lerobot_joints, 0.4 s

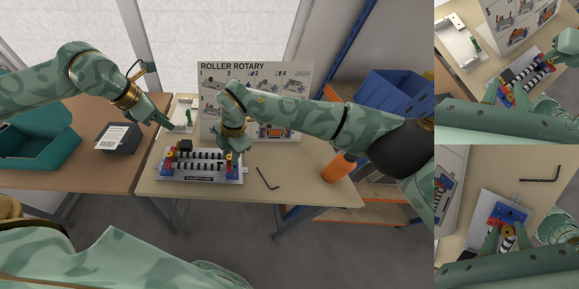R joints 95 -4 -94 78 -126 104 86, 447 91 81, 1 -1 -100, -58 -82 0, 33. L joints 62 82 -46 133 -120 83 -8, 431 292 179, 41 -29 -87, -56 -83 1, 32. Torso joints 305. Base. Head 20 49. Camera 152 28 487, 61 23 -76, 35 -94 0
{"right_j1.pos": 94.8, "right_j2.pos": -4.5, "right_j3.pos": -94.0, "right_j4.pos": 78.4, "right_j5.pos": -126.3, "right_j6.pos": 104.2, "right_j7.pos": 85.7, "right_grip.pos": 30, "left_j1.pos": 61.9, "left_j2.pos": 81.7, "left_j3.pos": -45.5, "left_j4.pos": 132.8, "left_j5.pos": -119.5, "left_j6.pos": 83.3, "left_j7.pos": -7.9, "left_grip.pos": 29, "t1.pos": 305.3, "forward.pos": 0.0, "left.pos": 0.0, "turn_left.pos": 0.0, "pan.pos": 20.3, "tilt.pos": 49.3}

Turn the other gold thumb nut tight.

{"right_j1.pos": 98.4, "right_j2.pos": -5.4, "right_j3.pos": -98.4, "right_j4.pos": 77.7, "right_j5.pos": -119.4, "right_j6.pos": 98.8, "right_j7.pos": 36.5, "right_grip.pos": 30, "left_j1.pos": 62.0, "left_j2.pos": 81.7, "left_j3.pos": -45.5, "left_j4.pos": 132.8, "left_j5.pos": -119.5, "left_j6.pos": 83.4, "left_j7.pos": -7.9, "left_grip.pos": 29, "t1.pos": 304.9, "forward.pos": 0.0, "left.pos": 0.1, "turn_left.pos": 0.0, "pan.pos": 20.2, "tilt.pos": 49.2}
